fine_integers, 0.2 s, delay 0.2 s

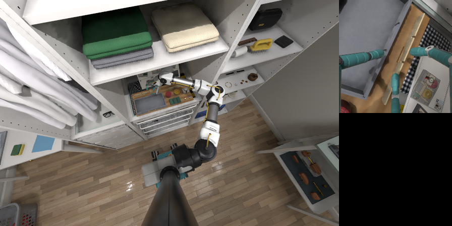R 646 -58 163, 17 47 -87, 98 -6 17, 52, tips 0 -30 200, 31 18 200, -28 16 200. Base. Camera 41 -27 1027, 37 -12 -92, -33 -95 0
64554,-5778,16331,-20221,-19921,-6909,5221,0,-2999,19983,3107,1773,20005,-2752,1581,19986,0,0,0

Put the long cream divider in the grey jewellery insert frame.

67466,-8371,14645,-19089,-18769,-6241,2203,0,-1625,19985,1404,796,20004,-1561,898,19985,-1,-3,0
